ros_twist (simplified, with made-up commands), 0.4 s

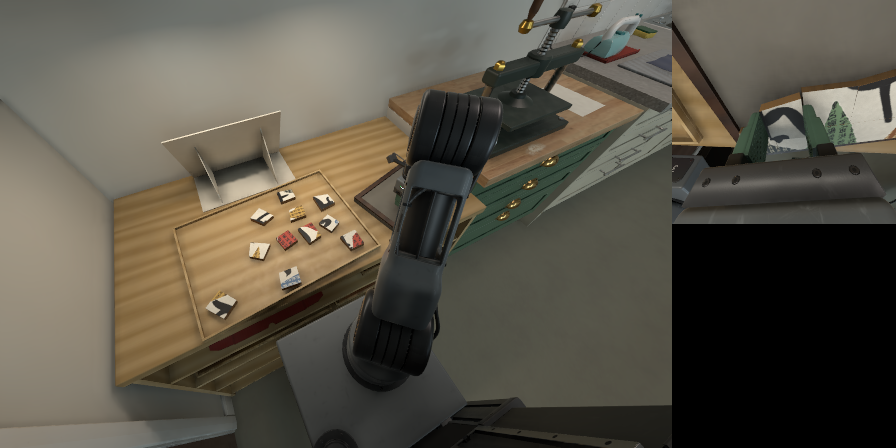R 382 -312 54, 0 0 -100, 25 -97 0, 44. Base. Head -27 54. Camera 5 133 666, 52 -27 -81, -46 -89 0

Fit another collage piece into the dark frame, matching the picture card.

twist: {linear: {x: -0.001, y: -0.005, z: -0.028}, angular: {x: 0.00, y: 0.00, z: 0.02}}
gripper: {position: 0.042}
cmd_vel: {linear: {x: 0.000, y: 0.000}, angular: {z: 0.000}}
head: {pan: 0.00, tilt: 0.00}
